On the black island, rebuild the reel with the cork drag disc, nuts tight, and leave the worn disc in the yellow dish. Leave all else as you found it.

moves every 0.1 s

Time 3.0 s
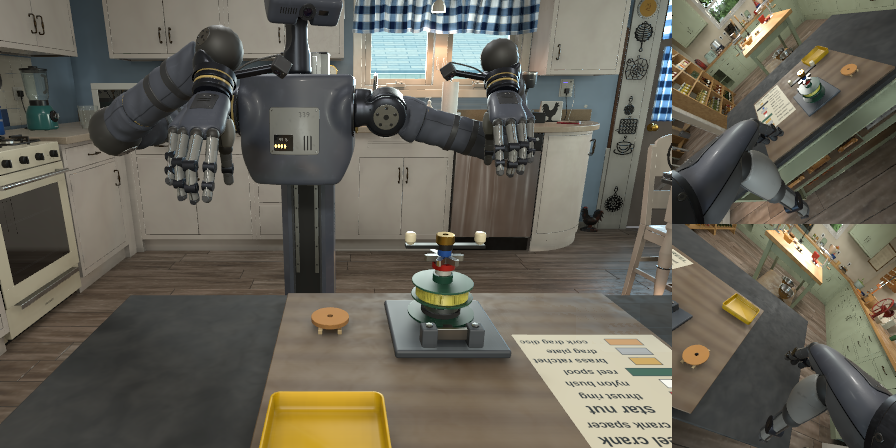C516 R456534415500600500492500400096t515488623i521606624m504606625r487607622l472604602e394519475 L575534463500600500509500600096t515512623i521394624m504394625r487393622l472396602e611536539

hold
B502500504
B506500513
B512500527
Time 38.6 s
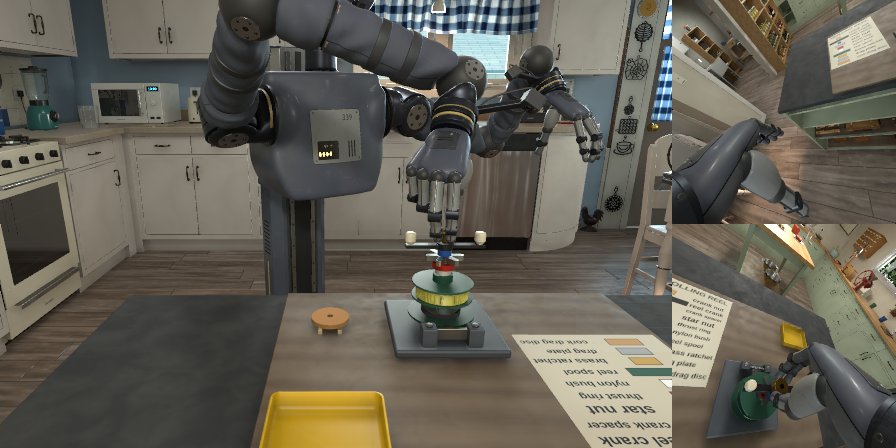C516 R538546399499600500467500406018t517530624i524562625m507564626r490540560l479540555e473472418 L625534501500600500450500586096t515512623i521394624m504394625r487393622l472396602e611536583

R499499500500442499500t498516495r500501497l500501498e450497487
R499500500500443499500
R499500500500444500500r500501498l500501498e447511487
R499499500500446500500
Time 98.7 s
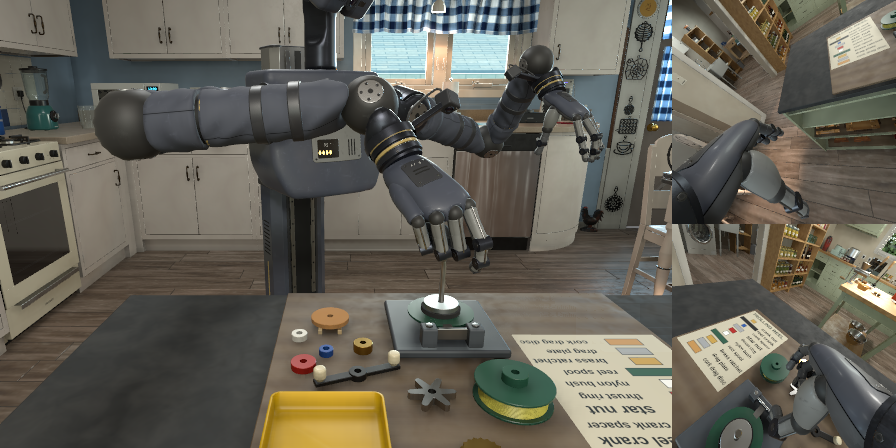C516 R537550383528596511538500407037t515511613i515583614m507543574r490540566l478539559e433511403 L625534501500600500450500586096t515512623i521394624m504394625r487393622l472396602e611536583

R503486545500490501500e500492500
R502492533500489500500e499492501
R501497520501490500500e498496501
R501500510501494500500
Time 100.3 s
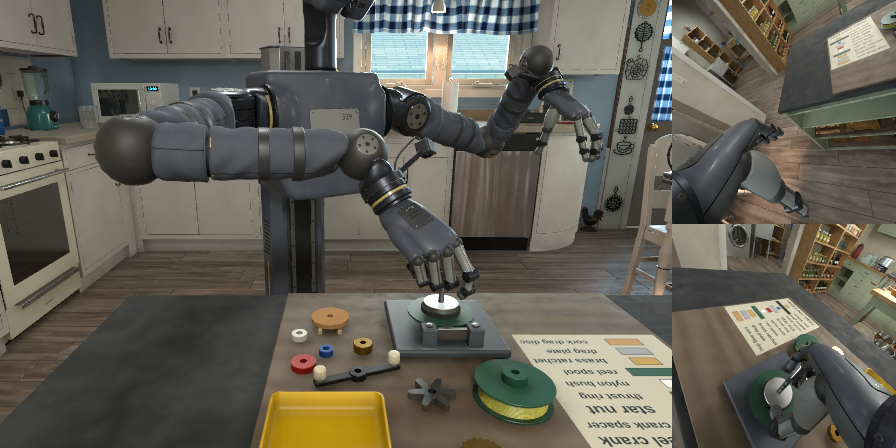C516 R538570399525596515553500415037t515511613i515583614m507543574r490540566l478539559e432520404 L625534500500600500450500586096t515512623i521394624m504394625r487393622l472396602e611536583

R500522500t500504496i500496494
R499513500t501505494i501495493
R499506500t501505495i501496495
R500503500t501503497i501496498
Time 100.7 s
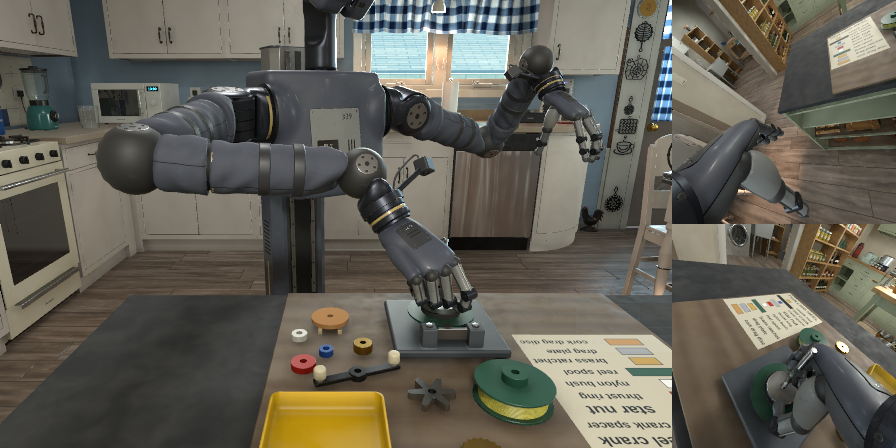C516 R538575399525596515553500415029t516516607i516578608m507543574r490540566l478539559e432523404 L625534501500600500450500586096t515512623i521394624m504394625r487393622l472396602e611536583

R500502500t500504499i500496500
R500500500t500505499i500495500
R500499500t500501500i500499500
R500499500t500504499i501496499m500500499r500500499
Rt500508498i501492497m500500497r500500497l501501498
Rt501511497i502490496
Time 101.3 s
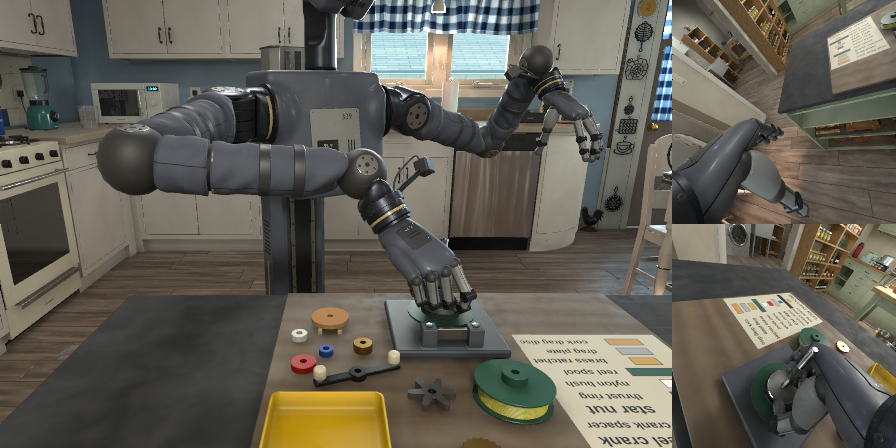C516 R538575399525596515553500415027t516517607i516576608m507543573r490540565l479539559e432523404 L625534501500600500450500586096t515512623i521394624m504394625r487393622l472396602e611536583

Rm500500497r500500497l501501497
R500498500t500511497i502489496m500500497r500500497
R500490500m500500497l500500498
R500479500m500500497r500500497l500500498
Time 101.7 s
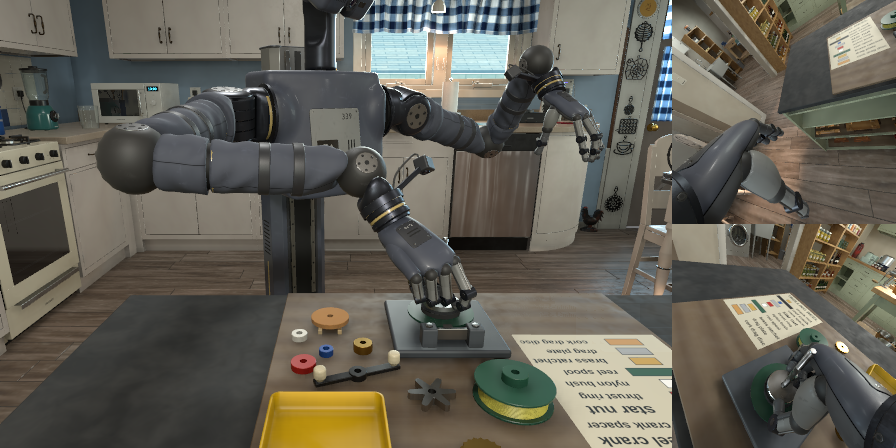C516 R538573399525596515553500415027t517518608i516576608m507543569r490540561l479540555e432522404 L625534500500600500450500586096t515512623i521394624m504394625r487393622l472396602e611536583

R500464500
R501451500m500500497r500501497l500501498e500473498
R501446500
R501448501m500500497r500501498l500501498
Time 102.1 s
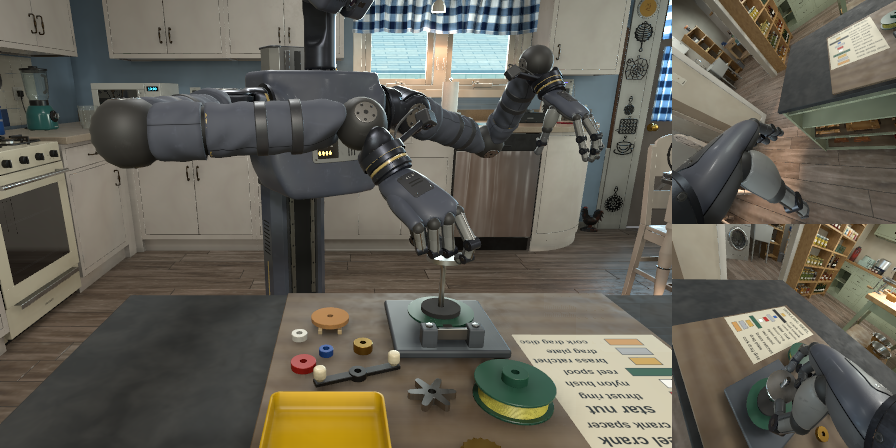C516 R538554399525596515553500415027t516518607i516576608m507543566r490541558l479541553e432513404 L625534500500600500450500586096t515512623i521394624m504394625r487393622l472396602e611536583

R503460501
R508475502500498500500
R519496507500497500500m500501499r499501499l500501499
R531512512500497500500
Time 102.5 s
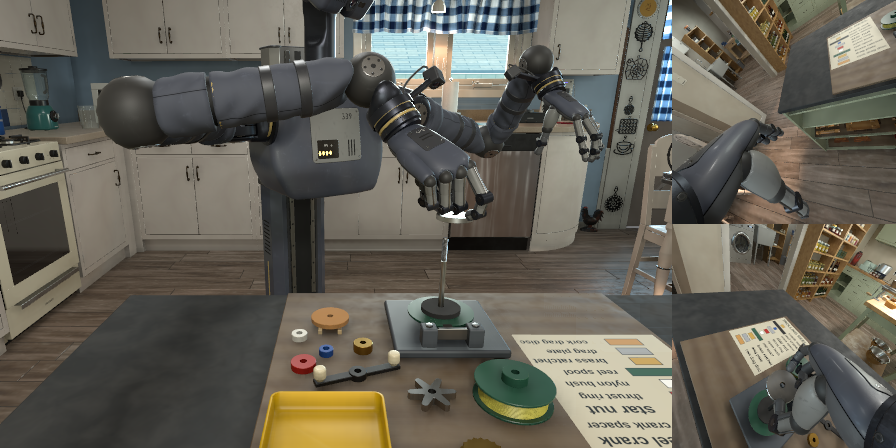C516 R542543401525596516555500416027t516518607i516576608m507544564r490541557l478541552e437508403 L625534501500600500450500586096t515512623i521394624m504394625r487393622l472396602e611536583

R538525514500497500500e538507498
R540532515500497500500
R537537515500496500500
R534540513500496499500
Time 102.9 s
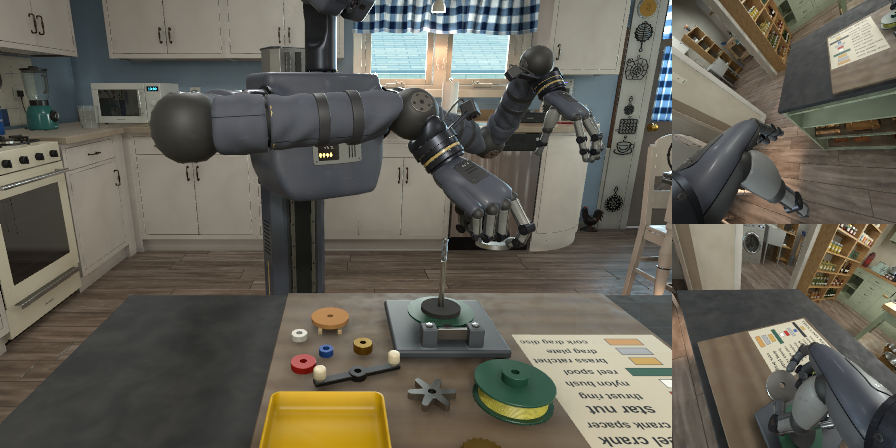C516 R559557407523596517559500419027t516518607i516576608m507544563r490542556l478542551e453513403 L625534501500600500450500586096t515512623i521394624m504394625r487393622l472396602e611537583

R529545511500497499500
R523548509500497500500e523523506
R515544506500497500500
R507537503500498499500
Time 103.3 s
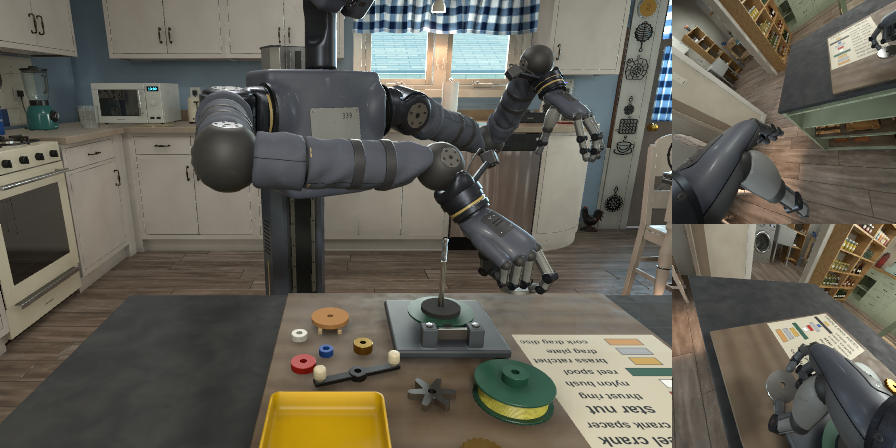C516 R570576411522596519563501422027t516518607i516576608m507544563r490542556l478542551e463523405 L625534501500600500450500586096t515512623i521394624m504394625r487393622l472396602e611536583

R501525501
R499511499t501508498i501492498r500501499
R499501499t500503499i500497499r500501500
R500496500t500499500i500501500r500499500
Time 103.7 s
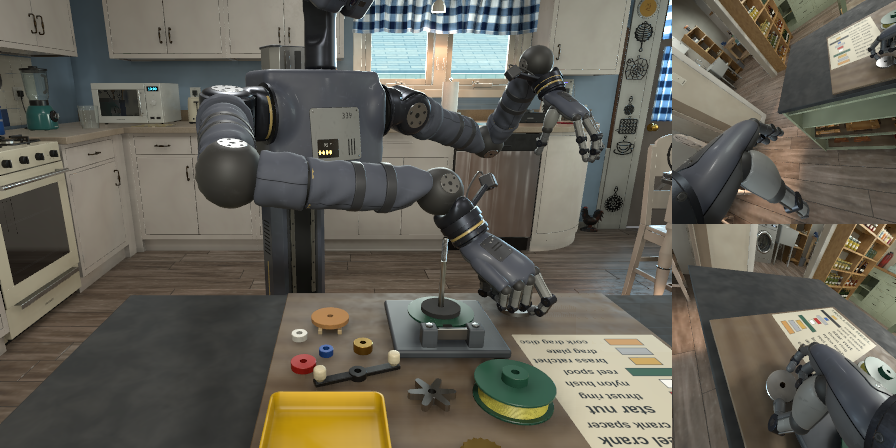C516 R570583411523596519564500423027t516518607i516576608m507544563r490543556l478542551e464528406 L625534500500600500450500586096t515512623i521394624m504394625r487393622l472396602e610536583

R500493500t499498501i500502500r500499500
R500493500t499496502i499504501
R499495500t499494505i499507507m500499504r500499502l501498502
Ri499505506m500500506r500499506l500499503
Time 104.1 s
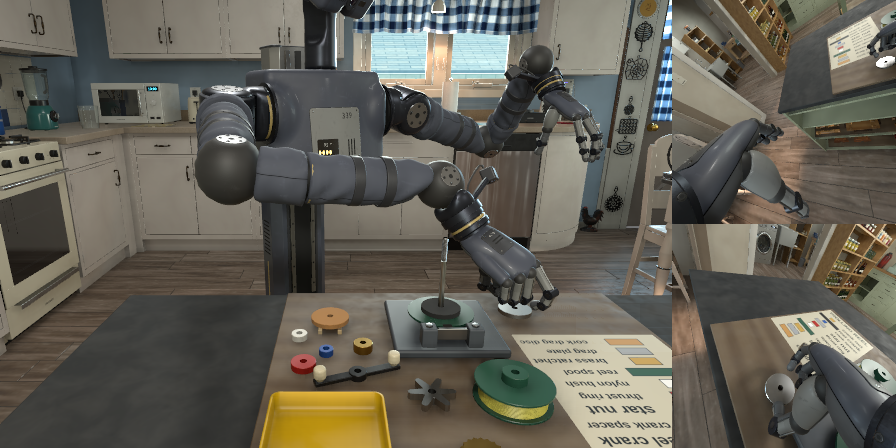C516 R570580411523596519564500423033t515514610i515580610m507544564r490541557l478542551e464527406 L625534501500600500450500586096t515512623i521394624m504394625r487393622l472396602e610536583

R500500500m500500506r500500505l501498506
Rt500499502m500500506r500500503l500499504
R500498500t500498504i500503504m500500505r500500502
R497488499r500500502l500500502
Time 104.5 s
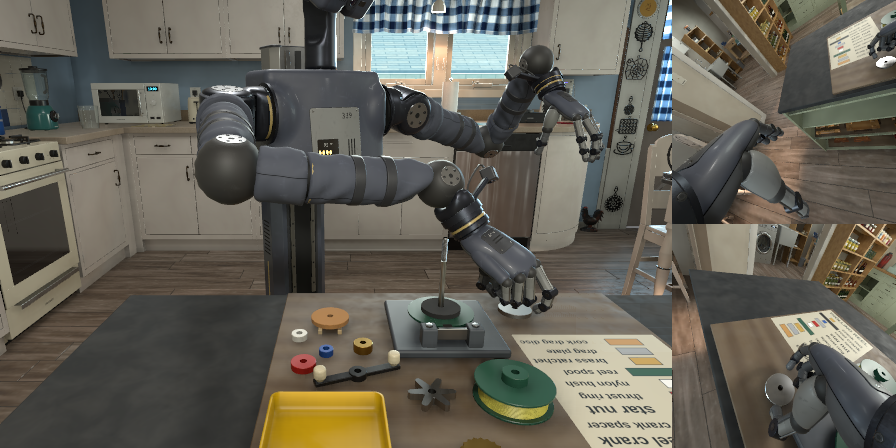C516 R570580411523596519564500423038t515510614i515584615m507544572r490541562l478540557e464527406 L625534501500600500450500586096t515512623i521394624m504394625r487393622l472396602e611536583

R494476498t500498503r500500502e494483496
R487467495500501500500m500500501r500500502
R479462492r500500502l501500501
R473461490r500500502
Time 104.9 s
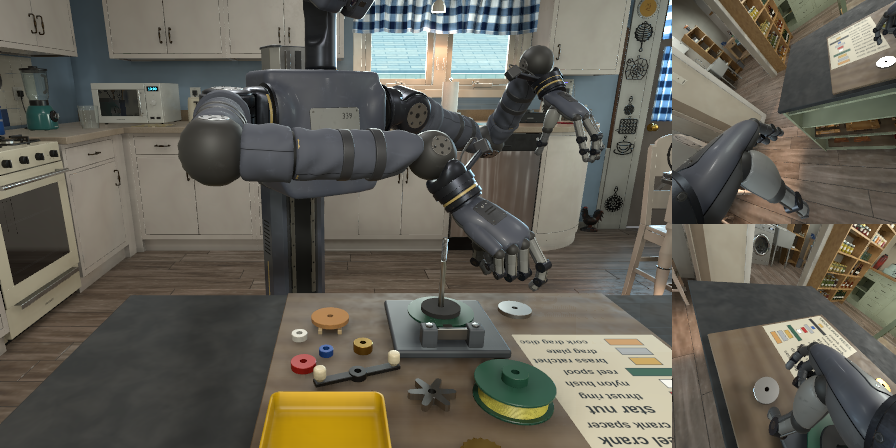C516 R565567409523596518563500422041t515509617i515586618m507544574r490541564l478540558e458519404 L625534501500600500450500586096t515512623i521394624m504394625r487393622l472396602e611536583

R470464489
R468467488500501500500l500499501
R466469487e465482500
R465472487
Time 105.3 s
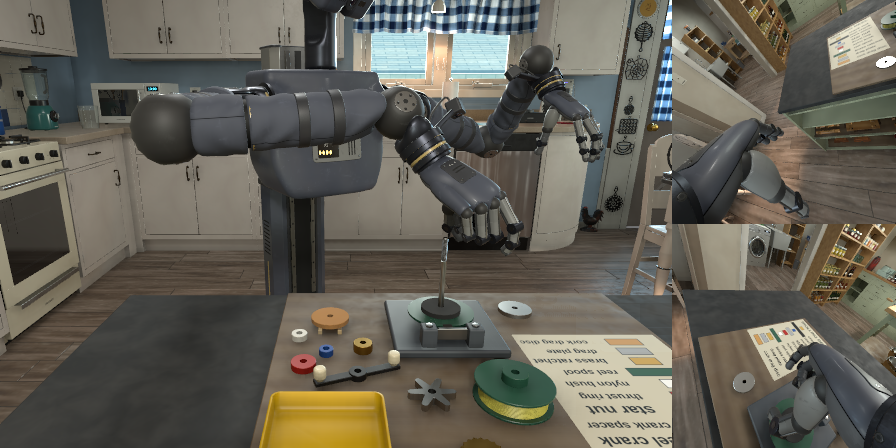C516 R550552404524596518562500421041t515509617i515586618m507544574r490541566l479539560e443511403 L625534501500600500450500586096t515512623i521394624m504394625r487393622l472396602e610536583

R466476487
R475485490500501501500
R485494494
R493498497
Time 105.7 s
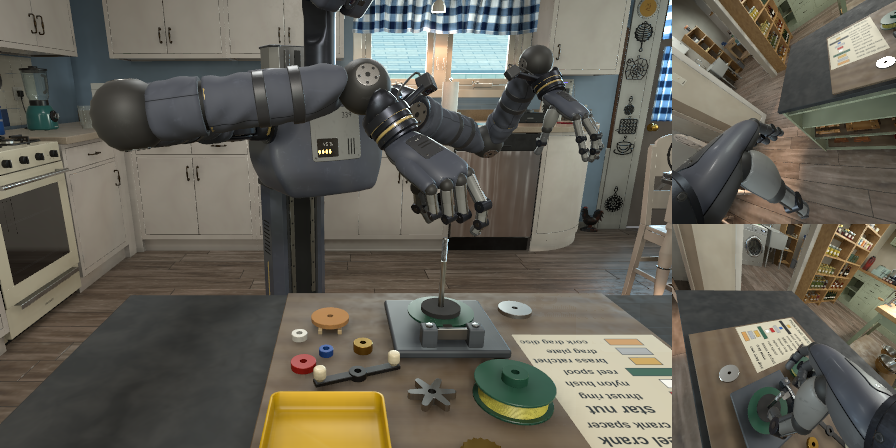C516 R539545400523596518561500421041t515509617i515586618m507544574r490541566l479539560e432508404 L625534501500600500450500586096t515512623i521394624m504394625r487393622l472396602e610536583

R497499498
hold
R499500500
hold
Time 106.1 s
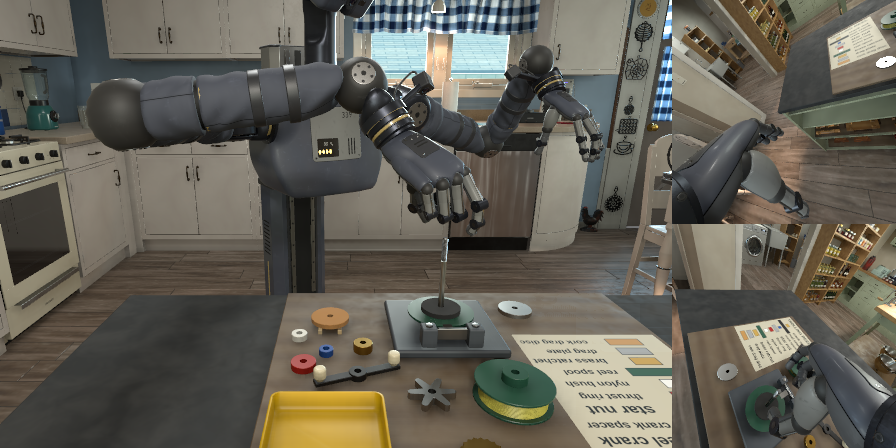C516 R538545399523596518561500421041t515509617i515586618m507544574r490541566l479539560e431508404 L625534501500600500450500586096t515512623i521394624m504394625r487393622l472396602e610536583

hold
R500511500
R500523500
R500535500
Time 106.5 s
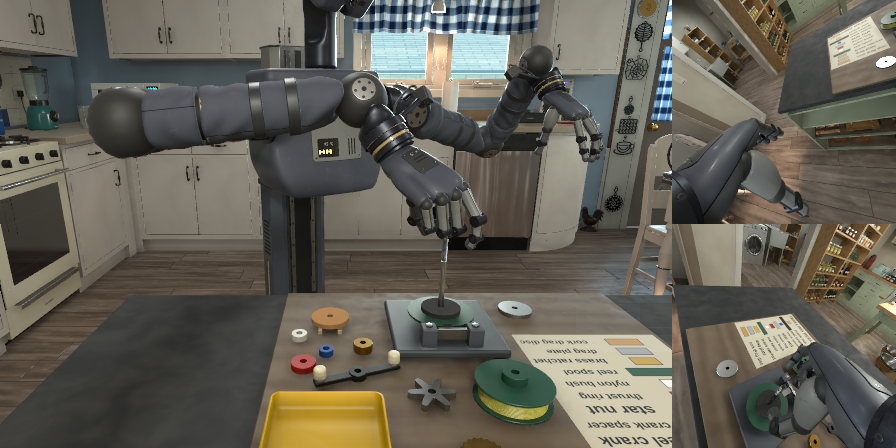C516 R538551399523596518561500421041t515509617i515586618m507544574r490541566l479539560e431511404 L625534501500600500450500586096t515512623i521394624m504394625r487393622l472396602e610536583

R500542500e498516500
R500545500
R500542500
R500534500
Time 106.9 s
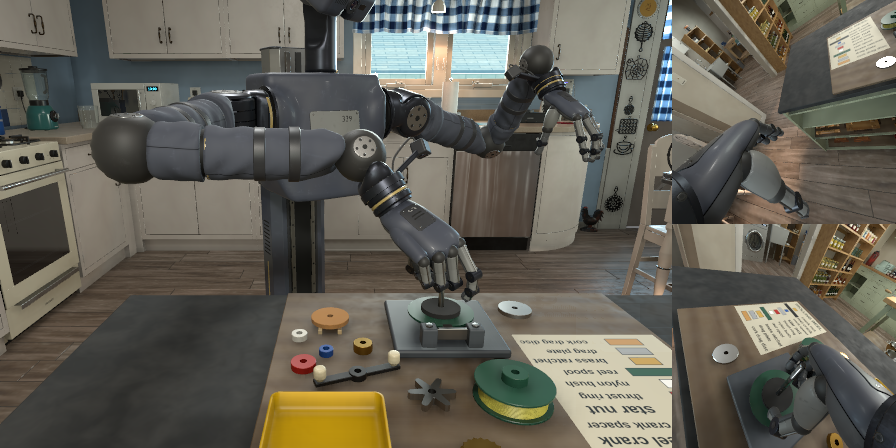C516 R538570399523596518561500421041t515509617i515586618m507544574r490541566l479539560e431519404 L625534500500600500450500586096t515512623i521394624m504394625r487393622l472396602e611537583

R499525500t500502497i500495494
R500514500t500505492i500495492
R500508500i500495493
R500505500t501504493i501496495
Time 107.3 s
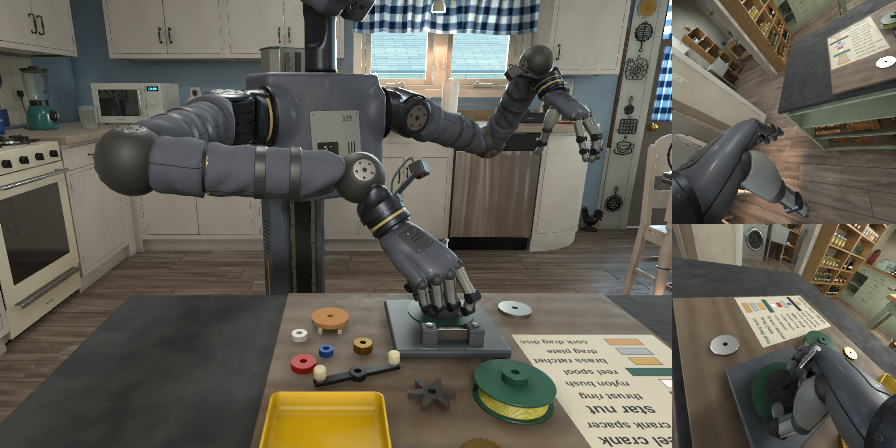C516 R538576399523596518561500421033t515514610i515580610m507544574r490541566l479539560e431523404 L625534501500600500450500586096t515512623i521394624m504394625r487393622l472396602e611537583

R500504500t501504496i501495497
R500501500t501505497i501496498
R500499500t500502500i500499500
R500498500t499505499i500495499m500500498r500500499l500501498
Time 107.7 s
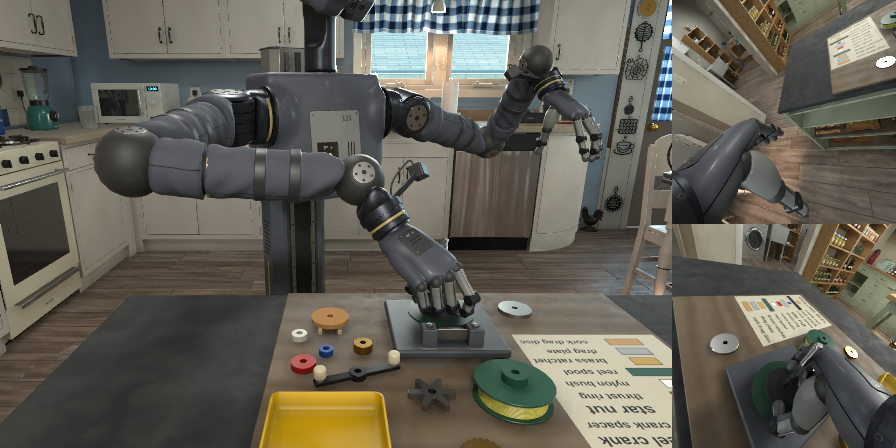C516 R538577399523596518561500421031t516516608i516579608m507544574r490541566l479539560e431524404 L625534501500600500450500586096t515512623i521394624m504394625r487393622l472396602e611537583

Rt499509499i501491498m500500497r500500497l501500497
Rt500510498i502489497m500500497l501501497
Rm500500497r500500497l501501497
R500499500m500500497r500500497
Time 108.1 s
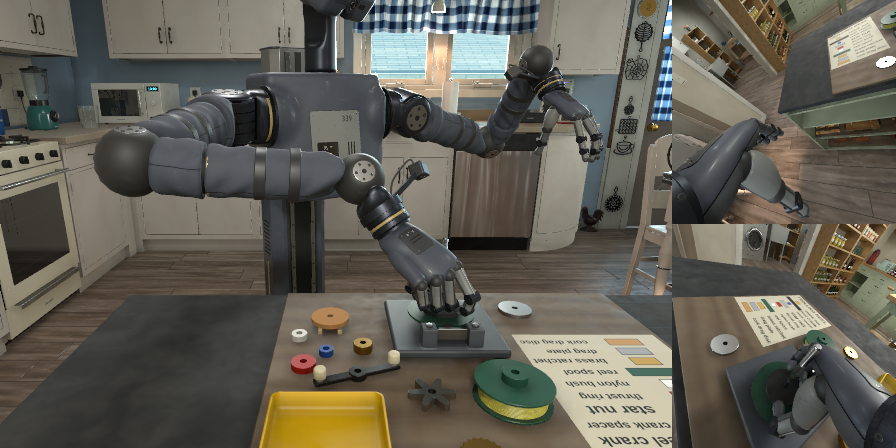C516 R538576399523596518561500421031t516515608i516578608m507544570r490541562l479540556e431524404 L625534501500600500450500586096t515512623i521394624m504394625r487393622l472396602e611537583

R500492500i501490497m500500497l500500498
R500482500m500500497r500500497l500500498
R500467500
R500455500m500500497r500501497l500501498
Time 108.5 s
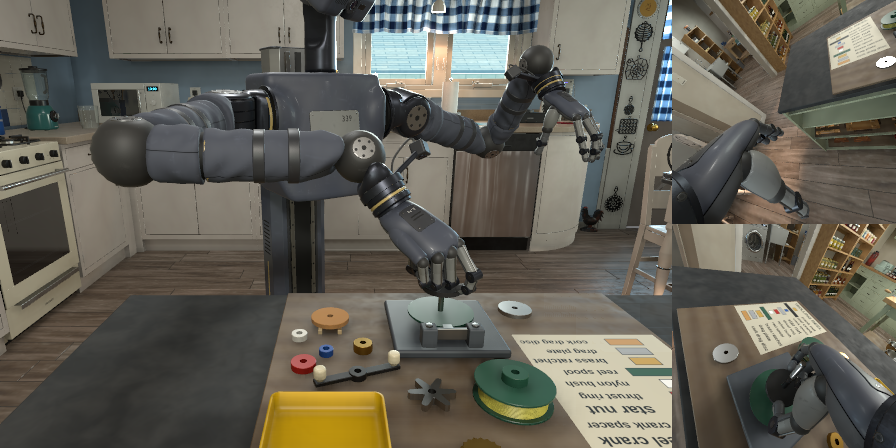C516 R538566399523596518561500421031t516515608i516578608m507544567r490540559l479540553e431520404 L625534501500600500450500586096t515512623i521394624m504394625r487393622l472396602e611537583

R500449500e500474499 Le500499500
R500449500m500500497r500501498l500501498e501474500 Le500498500
R500456500500501500500e502479500
R498467498500503500500e501483501
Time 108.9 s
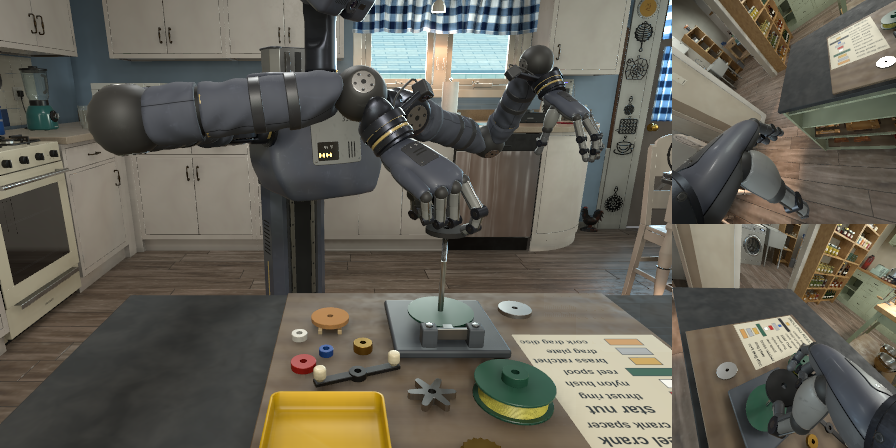C516 R538545399523596517560500420031t516515608i516578608m507544563r490541557l478541551e431510404 L625534501500600500450500586096t515512623i521394624m504394625r487393622l472396602e611536583

R491483488499512500500m500501499r499501499l500501499
R483498477499521500500
R476506467499525500500
R472510462498526500500
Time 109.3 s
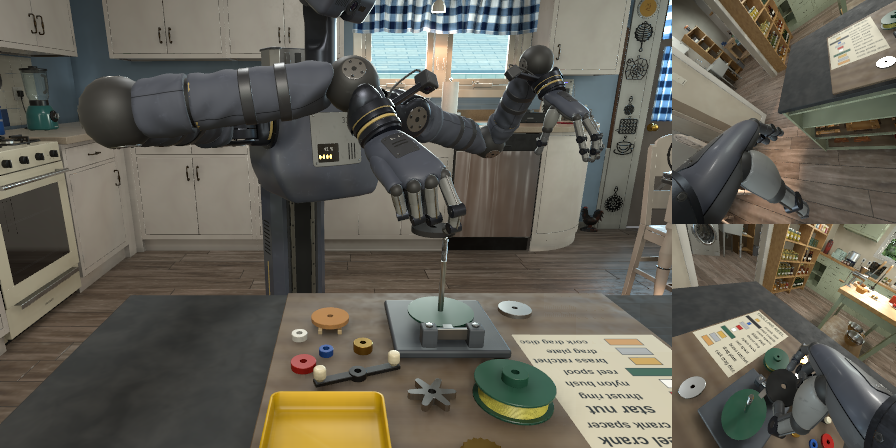C516 R530544388527596508533498406031t516515608i516578608m507545563r490542556l478542551e428508405 L625534501500600500450500586096t515512623i521394624m504394625r487393622l472396602e611536583

R471511460498526501500
R472513460498526501500e494502501
R472514460498526501500e496501501
R472515461498526501500
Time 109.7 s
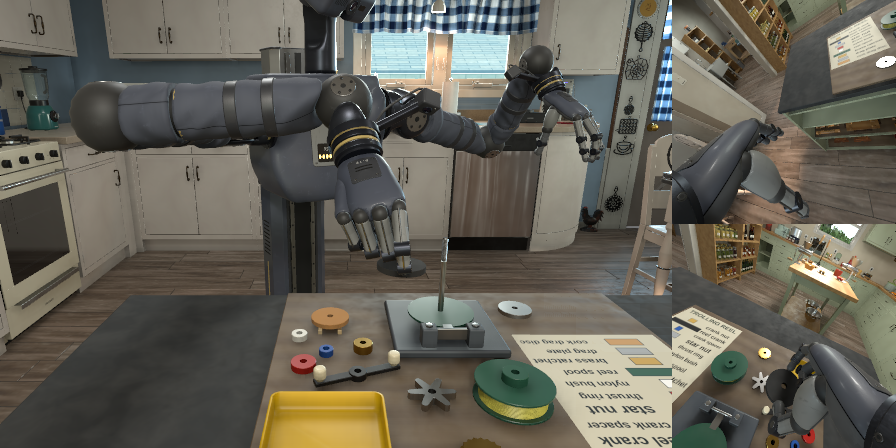C516 R517550370527596494493496400031t516515608i516578608m507545563r489542556l478542551e425509405 L625534501500600500450500586096t515512623i521394624m504394625r487393622l472396602e611536583

R472515461498526500500
R473517461497526500500
R473519462498526501500
R475521463498526501500e513507496
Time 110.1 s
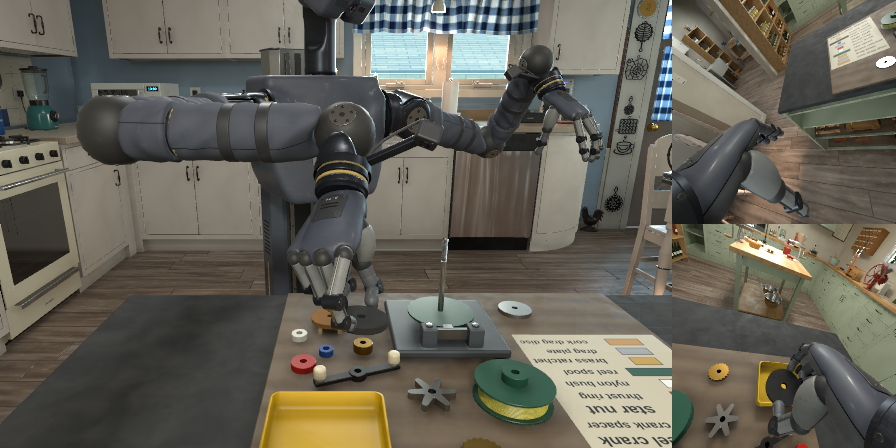C516 R505558352522596482455493411031t516515608i516578608m507545563r489542556l478542551e427513405 L625534501500600500450500586096t515512623i521394624m504394625r487393622l472396602e611537583

R477524465498526501500e515506497
R479527469498526501500
R486524480498526501500
R495516491497524500500
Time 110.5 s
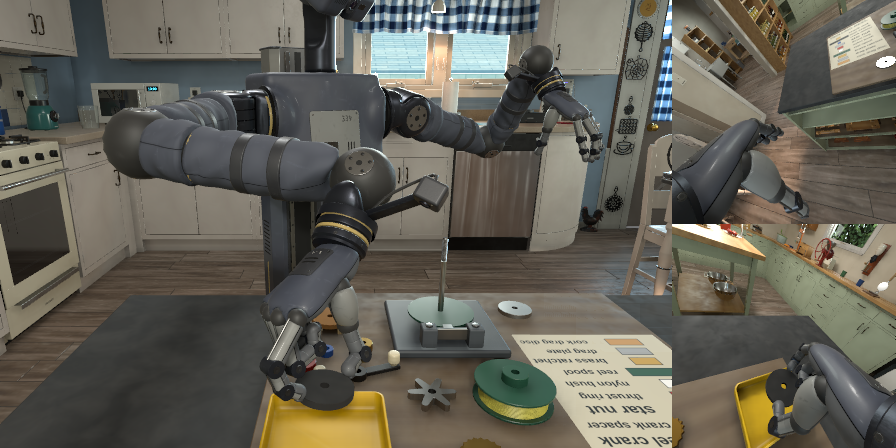C516 R497569340512595473425491435031t516515608i516578608m507545563r489542556l478542551e436517403 L625534500500600500450500586096t515512623i521394624m504394625r487393622l472396602e611536583

R499508498498515500500
R499504500
hold
hold
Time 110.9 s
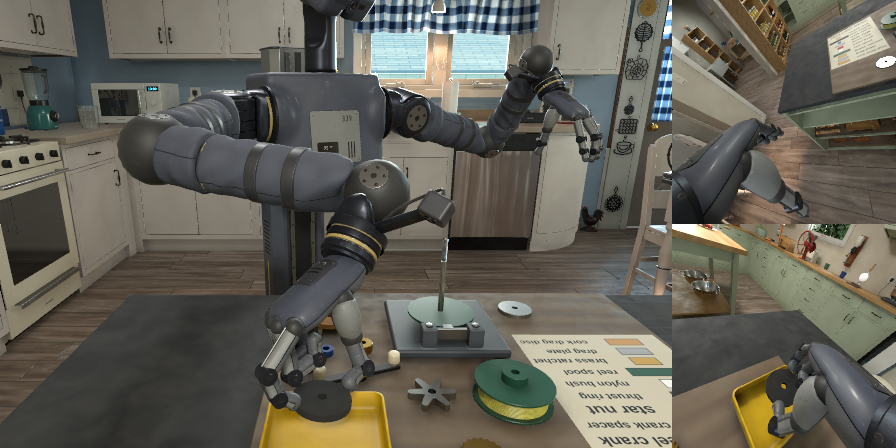C516 R497570340509595470419490442031t516515608i516578608m507545563r489542556l478542551e440519403 L625534501500600500450500586096t515512623i521394624m504394625r487393622l472396602e611536583

hold
R501500500
R501502500
R500512500
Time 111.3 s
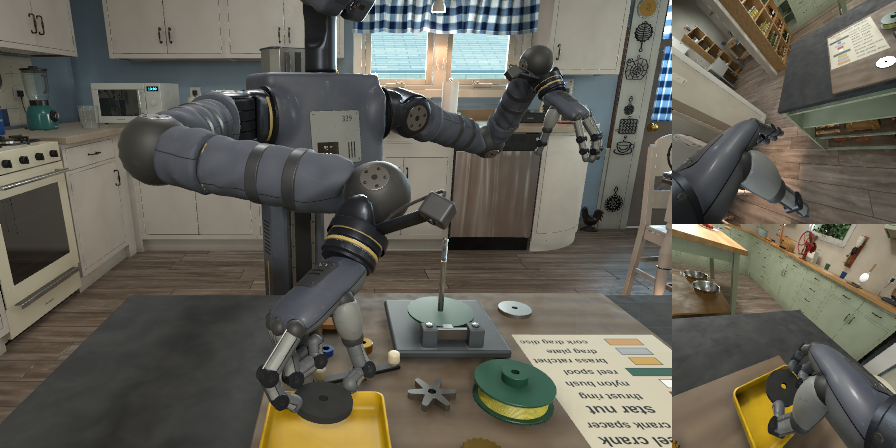C516 R497571340509595470419490442031t516515608i516578608m507545563r489542556l478542551e440520403 L625534501500600500450500586096t515512623i521394624m504394625r487393622l472396602e611536583

R499522501
R499526501
R500522500t499508498i501492498r500501500
Rt500503499i501497499r500501500
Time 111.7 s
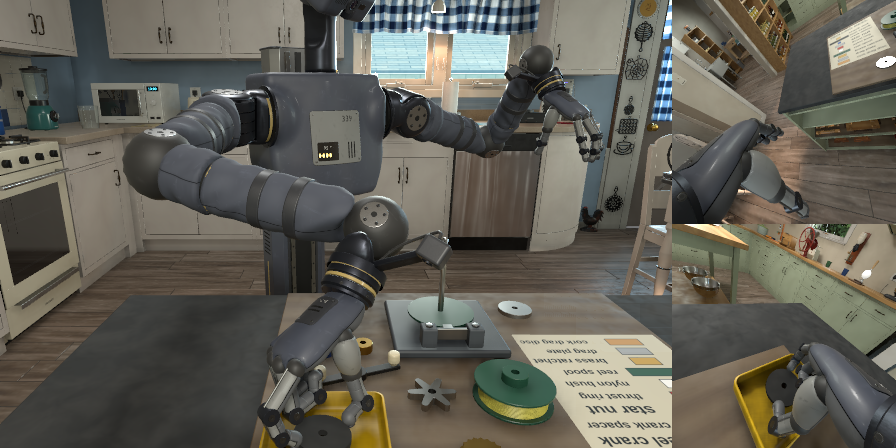C516 R497581340509595471419490442031t516515608i516578608m507545563r490543556l478542551e441524403 L625534500500600500450500586096t515512623i521394624m504394625r487393622l472396602e611536583

R500500501t500499501i500501501r500499500
R500494501t500498503i500502504r500499500e500494499
R499493500t500496506i499504506
R499495500t499496506i499505507m500499504r500500503l500498503
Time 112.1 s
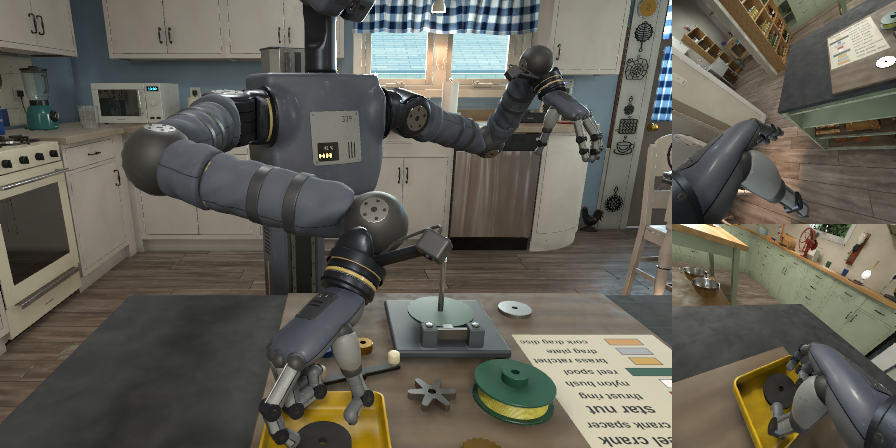C516 R497579340509595470419490442036t516512612i515582613m507545563r490542556l478542551e441523403 L625534501500600500450500586096t515512623i521394624m504394625r487393622l472396602e611536583

R500498500t499497504m500499506r500499504l500499503
Rt499498502m500500506r500497505l501498506
Rt500498502i500501501m500500506r500499506l501499503
R500498500500499500500m500500505
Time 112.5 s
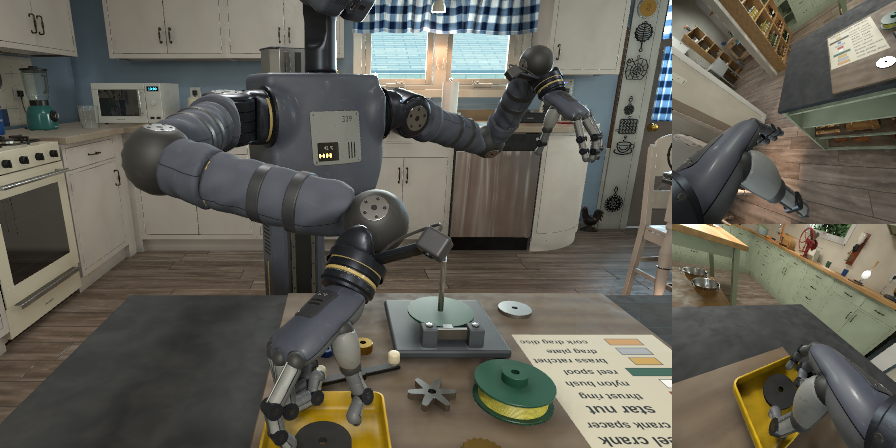C516 R497579340509595471419490442040t515509616i515585617m507544571r490540563l478540556e441523403 L625534501500600500450500586096t515512623i521394624m504394625r487393622l472396602e611536583

R499490502500493500500m500499504r500501503l500500502
R499481507501485500500t500499501i500501501r500500502
R499477522502475500500
R499479537502467500500l500500502e451486509
